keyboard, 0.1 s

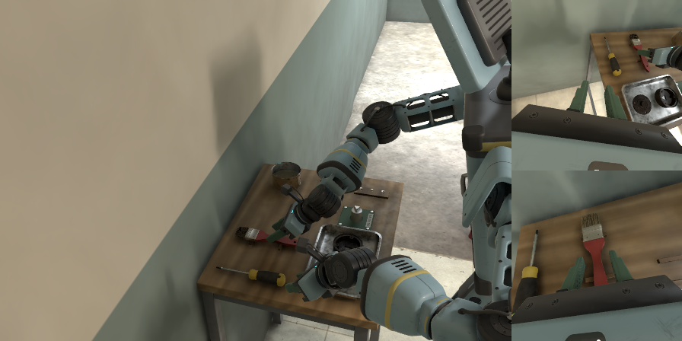R -12 1016 1125, -67 71 23, 33 1 94, 45. L 35 874 798, -51 70 49, 69 0 72, 30. Base. Camera 1053, -4 57 82, 100 7 0

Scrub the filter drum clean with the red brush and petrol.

R> a2 f5 x1
